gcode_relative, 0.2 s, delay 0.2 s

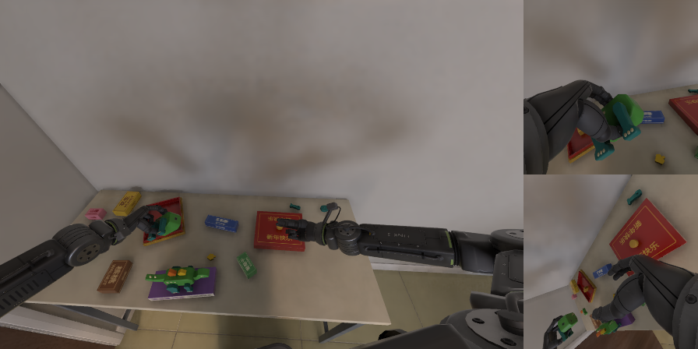R 445 -147 209, 34 94 6, 52 -13 -85, 63, tips 13 2 104, 20 77 105, 5 77 105, -8 33 56, -18 33 50. L 513 212 225, 8 -56 -82, -99 5 -13, 43, tips 13 -13 105, 19 -69 106, 5 -69 106, -7 -26 66, -16 -28 65. Base. Camera 133 -17 746, 70 -15 -70, -21 -98 0

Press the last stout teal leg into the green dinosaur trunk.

T1 G91 G1 X0.0 Y0.0 Z0.0 A0.0 B0.0 C0.0 S63.0
T2 G91 G1 X-0.5 Y3.5 Z1.9 A0.9 B-0.9 C0.0 S28.2
